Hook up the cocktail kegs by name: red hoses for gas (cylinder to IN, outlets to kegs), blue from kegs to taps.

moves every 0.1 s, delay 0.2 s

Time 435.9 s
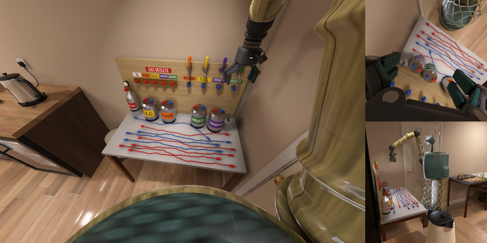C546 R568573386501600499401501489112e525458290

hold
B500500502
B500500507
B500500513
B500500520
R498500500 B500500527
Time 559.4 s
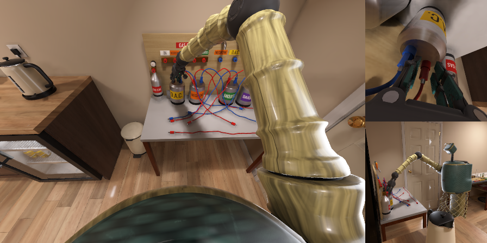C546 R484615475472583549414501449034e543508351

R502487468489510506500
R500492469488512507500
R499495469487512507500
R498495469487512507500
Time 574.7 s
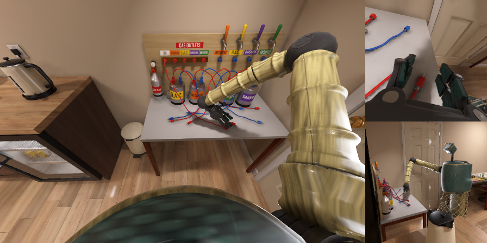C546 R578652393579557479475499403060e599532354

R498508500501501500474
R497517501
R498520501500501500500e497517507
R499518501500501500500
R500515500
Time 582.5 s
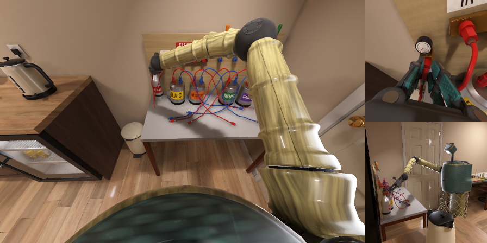C546 R446597472469551580588548504019e556525360

hold
R502500508
R503501512
R504501515501502500500
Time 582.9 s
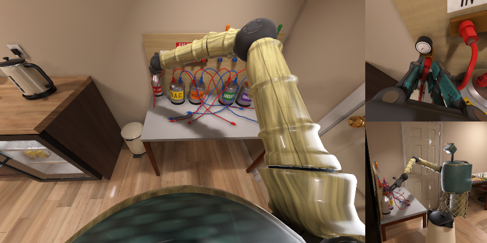C546 R445597472468551580588548504019e556525361

R505502517
R505502514
hold
R503501509503502499500
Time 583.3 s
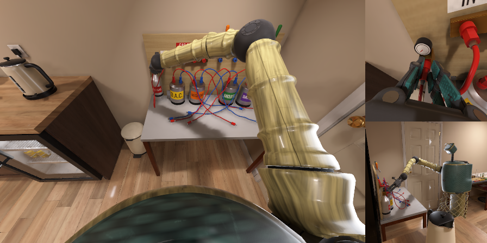C546 R446597474468552579587548504019e555526361

R501500505
R500500502502501500500
R500499500
R500499500501500500500
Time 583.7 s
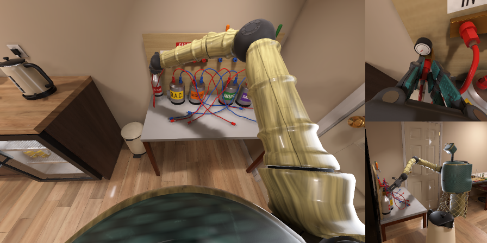C546 R445597473468551580588548504019e555526361

hold
R500499500
hold
R500499500501500500515
hold
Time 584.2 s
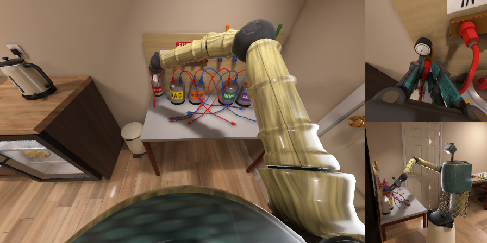C546 R445597473468551580588548504019e555526360

hold
hold
R500499498
R504493491
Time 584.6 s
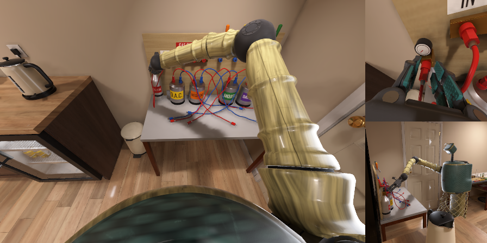C546 R445596473468550580588548504034e555526361

R509487482499500499500
R517482472497499495500
R524482465494498490500
R528484465491498486500
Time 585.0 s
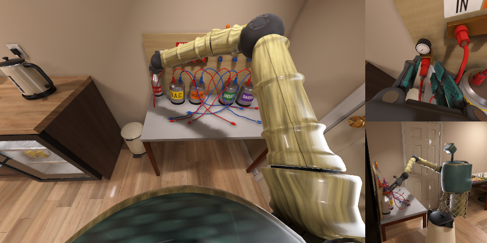C546 R448593468469552580588547504034e559523359

R530488468490499484500
R531489468490500483500
R532490467490501482500e506469479
R534489465491503482500
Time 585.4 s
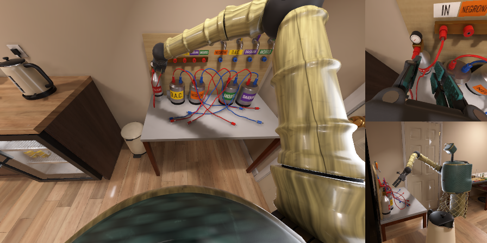C546 R461587454479566573596528502034e566507350

R536489463491505482500
R538492463492508483500
R538495465493511485500
R538500468494514487500
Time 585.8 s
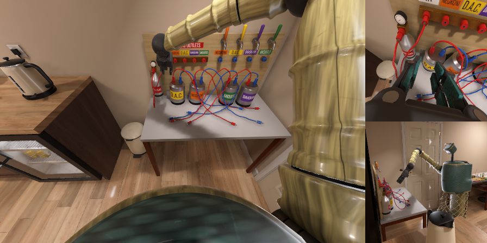C546 R476582438501576565600503494034e569494341

R537504471495516489503
R535508475495518490500
R535511478496519491500
R533514480497519493500
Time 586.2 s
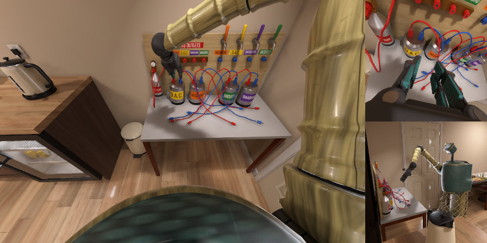C546 R493582425527578556596485475037e568486334

R532515482497519494500
R531516485497519494500
R531519486497519494504
R530521488498519495500
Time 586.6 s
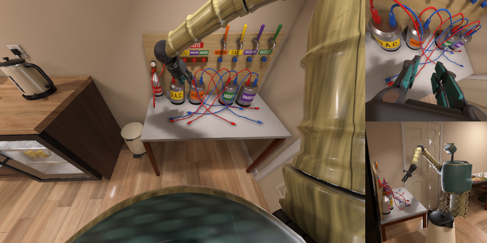C546 R509589416550576541581474448037e564484333

R530521489499520496505
R530522489499520496500
R530522489498519495500
R530522490498519496500
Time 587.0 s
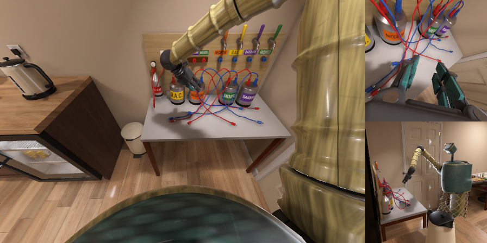C546 R522598411564573523562469428042e562487336

R530522492499519496504
R531523492500519496500
R531524492500519496500
R532524493501519495500
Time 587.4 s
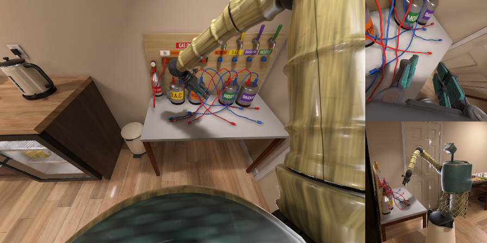C546 R536608407572569502537465414046e562493341

R534524494501519495504
R535526495502518495500
R536527496503518495500
R537529497504517495500
